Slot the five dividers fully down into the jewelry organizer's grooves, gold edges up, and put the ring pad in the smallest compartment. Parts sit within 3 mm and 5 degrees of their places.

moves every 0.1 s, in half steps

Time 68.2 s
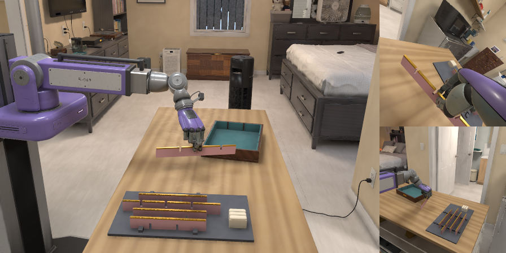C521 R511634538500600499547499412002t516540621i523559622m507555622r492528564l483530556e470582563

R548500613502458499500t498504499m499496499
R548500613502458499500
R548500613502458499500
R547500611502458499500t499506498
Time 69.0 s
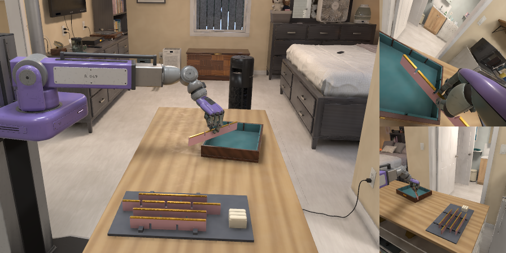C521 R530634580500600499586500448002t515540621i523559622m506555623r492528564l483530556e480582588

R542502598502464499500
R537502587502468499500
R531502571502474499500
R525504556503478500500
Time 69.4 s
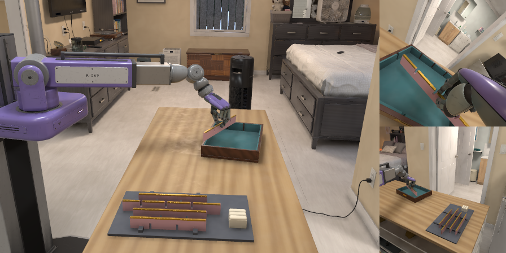C521 R538634597500600499595500467002t515540621i523559622m506555623r492528564l483530556e486583597

R518506539503484500500
R510508525502490499500
R503508510502494499500
R500506503
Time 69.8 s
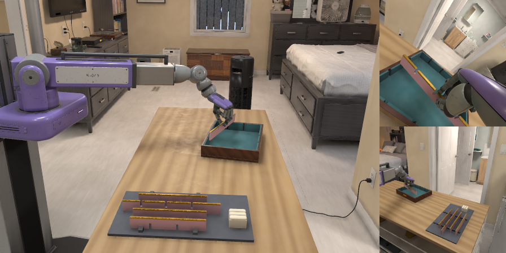C521 R540636603500600499597500475002t515540621i523559622m506555623r492528564l483530556e488584600

R499504498
hold
R499498498t498505498
hold
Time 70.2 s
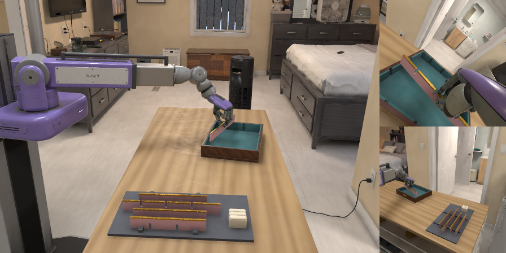C521 R541637603500600500597500476002t515540621i523559622m506555623r492528564l483530556e488585600

hold
hold
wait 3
R498500497502490499500
R498502497502478499500
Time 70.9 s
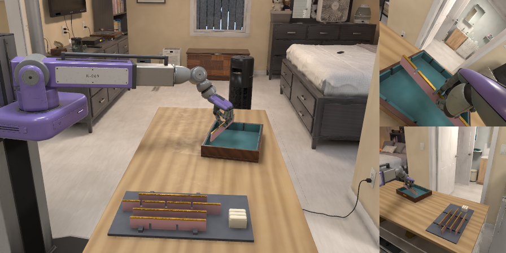C521 R541637603500600500598500479002t515540621i523559622m506555623r492528564l483530556e488585600

R498504494502470499500
R499504496502470499500
R498506497502480499500
R499506498
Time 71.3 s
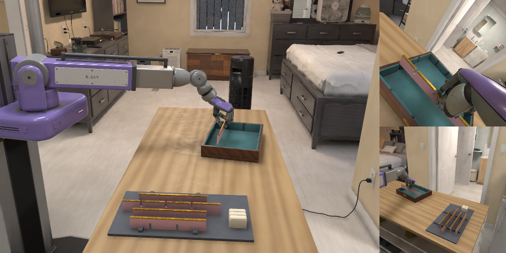C521 R541638603500600501600500495002t515540621i523559622m506555623r492528564l483530556e488586595

R499506498
R500506497
R502504496
R503502498
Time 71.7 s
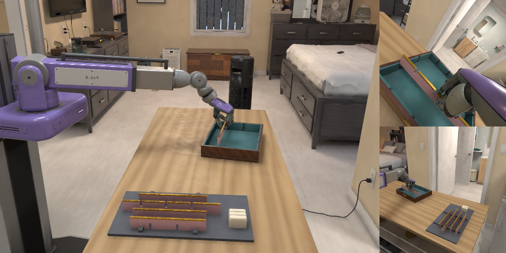C521 R541640602500600501600500495002t515540621i523559622m506555623r492528564l483530556e488587594

R504502499503500500500
R502502503
R497502502
R492502503502500499500
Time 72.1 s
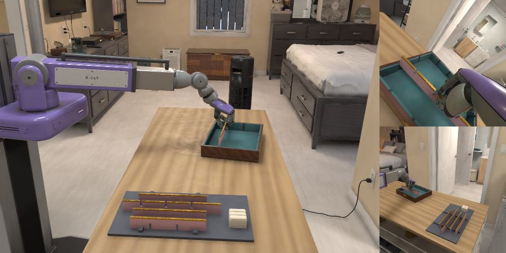C521 R542640603500600502600500495002t515540621i523559622m506555623r492528564l483530556e489588594

R491502501
R493502500
hold
hold
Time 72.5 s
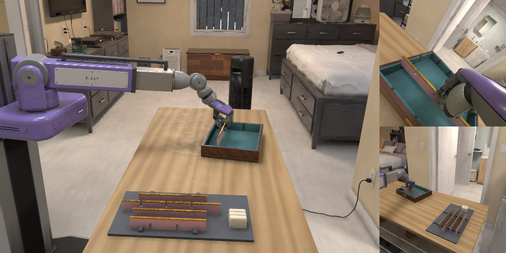C521 R541641603501600503600500495002t514540621i523559622m506555623r492528564l483530556e488589594

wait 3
R500502503
R501506504
R498510497
R496510488t502506498i499497499
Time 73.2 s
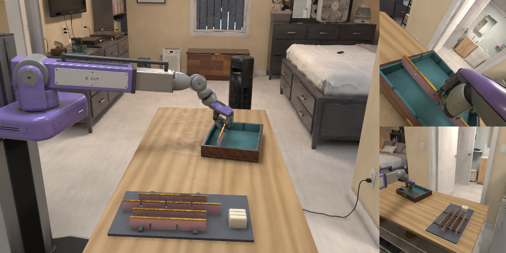C521 R541643603501600503600500495002t513539621i523559622m506555623r492528564l483530556e488590595

R498510494
R501510504
R498512501
R497512492
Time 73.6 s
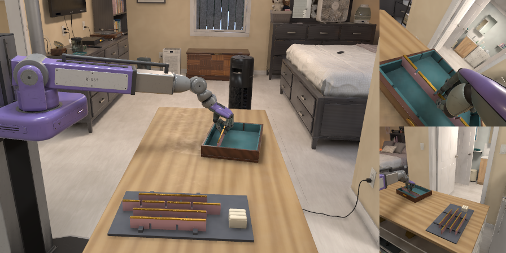C521 R541645603501600503600500495002t514540622i522558622m506555623r492528564l483530556e488592594

R498512497
R499510506
R498508501
R496508491
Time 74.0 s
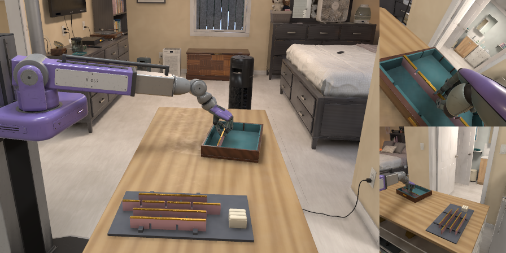C521 R541648603501600503600500495002t515540622i522558622m506555623r492528564l483530556e488594594

R497510492
R499510498t500504499i500499500l500500501
R500504503t499501500m500499500r500500499l500500501
Rt499500500i500501500m500501500r500500501l501500500
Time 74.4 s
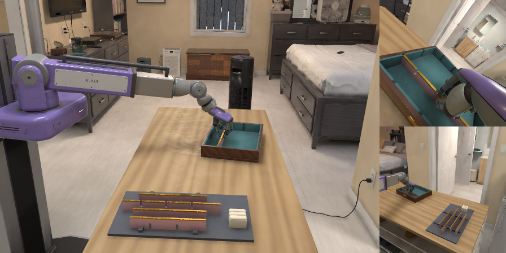C521 R541649603501600503600499495003t515539622i522558622m506555623r492528564l483530556e488595594

R498496501t499499500r500500501l501500500
Ri500501500m500501500r500500499
Rt500499500i500501500m500501500r500500499
Rt500497500i500503500m500503500
Rt500497500i500503500m500504500
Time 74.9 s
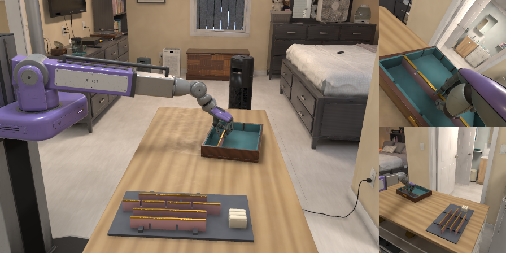C521 R541649603501600503600500496007t515537622i522560622m506557623r492528565l483530556e488595594

Rt500495500i500505501m500506500r500501504l500500502
Ri501504501m500505500r500501506l499500508
R499488498
R499474498r499502506l499501509
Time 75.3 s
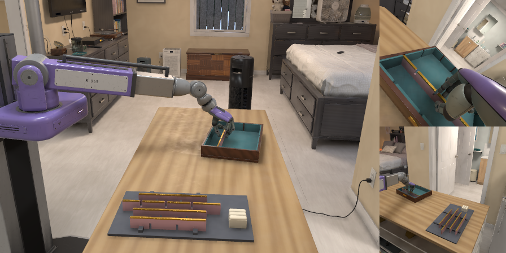C521 R541648603501600503600500495017t514532622i523565623m506563623r492529570l482530562e488595594

R495458489500498500500i501500500r499502505
R489448474500492500500i500499500r499502504l500502505
R478452445500482500500i500498500r500501503
R469466414500472500500l500501502
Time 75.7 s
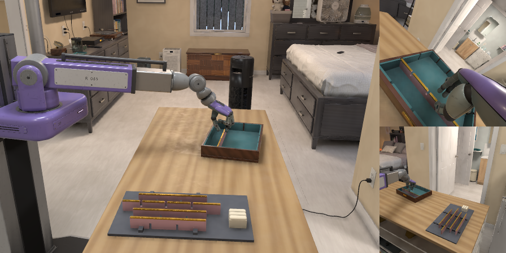C521 R539640599500600503600500501017t514532622i524565623m506563623r491532576l482532568e486588589

R461482393500464500500r500500501l500501502
R457490384500460500500
R455494382500460500500
R454496380500460500500
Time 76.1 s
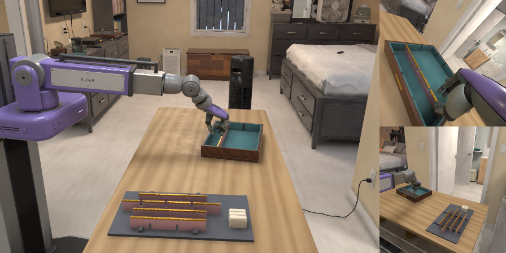C521 R531638578500600503597499525016t514532622i524564623m506563623r491532578l482533570e480586567

R454498380500460500500
R456498379497458500500
R456498379497458500500
R456500379498458501500
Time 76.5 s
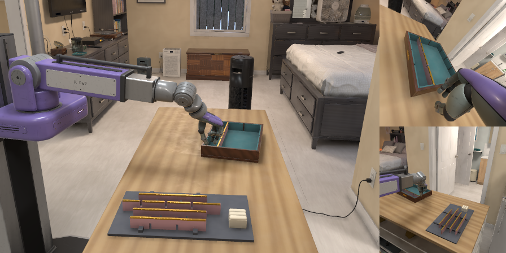C521 R523638556500600502587499549016t514532622i524564623m506563623r491532578l482533570e476586544

R453500379498460501500
R454500380498460501500
R456498379498460501500
R457498381498458501500
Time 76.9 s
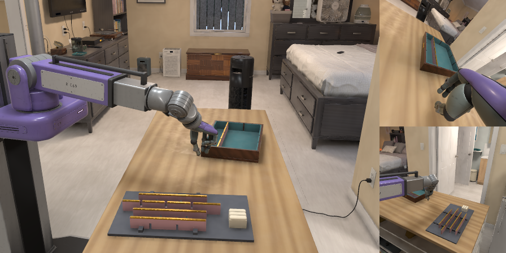C521 R514638534500600502571499570016t514532622i524564623m506563623r491532578l482533570e474586521

R456500379498458501500
R454500380498458501500
R455500382500460503500
R456500379498460504500
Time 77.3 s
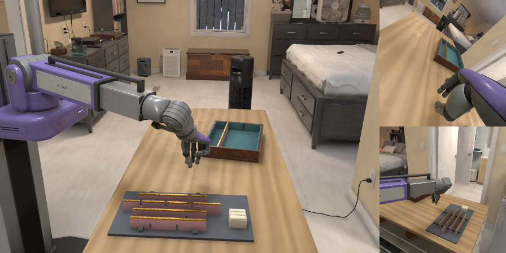C521 R507638515501600502553498585016t514532622i524564623m506563623r491532578l482533570e474586499

R456500379497460502500
R457502381497460502500
R457504388498460501500
R463508399498464501500
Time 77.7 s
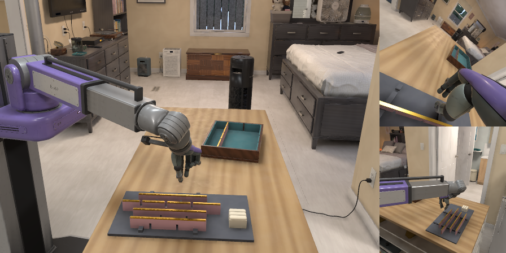C521 R497638490501600501526499597016t514532622i524564623m506563623r491532578l482533570e474586477

R469510414497470502500
R475514430497476502500
R481516449497482502500
R488518469
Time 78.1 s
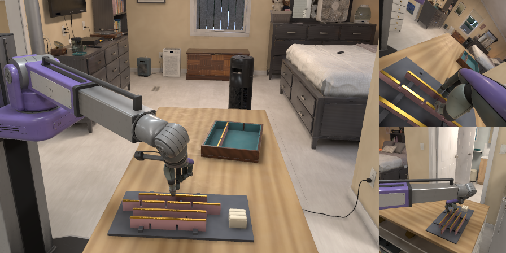C521 R492641476501600501509499600016t514532622i524564623m506563623r491532578l482533570e475589465

R494514485498494501500
R495508493
hold
hold
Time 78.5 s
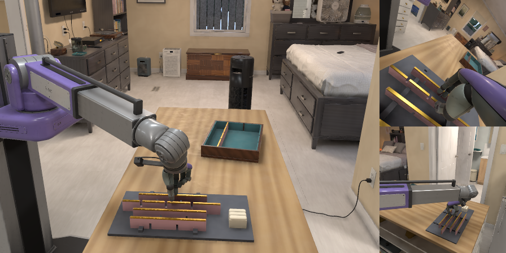C521 R491643474500600500507500600016t514532622i524564623m506563623r491532578l482533570e475590463

hold
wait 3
R498516501
R498530501
R498538501
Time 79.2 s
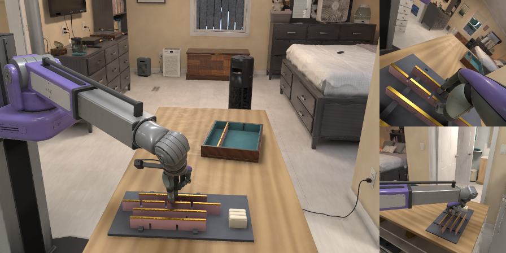C521 R491646474500600500507500600016t514532622i524564623m506563623r491532578l482533570e475593463

R498532501t501502500m500498500l501500501
R498524501500502500500t501505500i500496500m500495500
R498516501
R498506501t500504500m500495500l500500501
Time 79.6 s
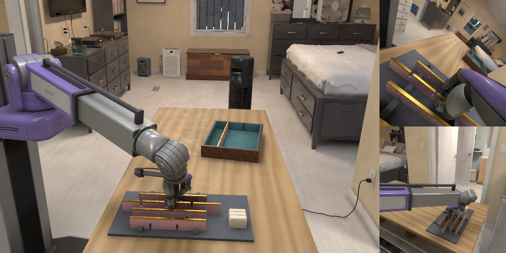C521 R491651474500600500507500600009t515536622i524561623m506559623r491532578l482532570e475597463

R498502501t500504500i500497499m500495500
Rt500504500i500496499m500495500
Rt500504500i500498500
Rt500499499i500501500m500500499
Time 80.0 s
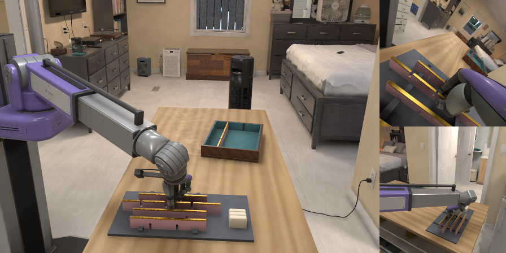C521 R491651474500600500507500600003t515539623i524557622m506556624r491532578l482532570e475598463

Rt500499499
Ri500497499
Ri500496499
hold
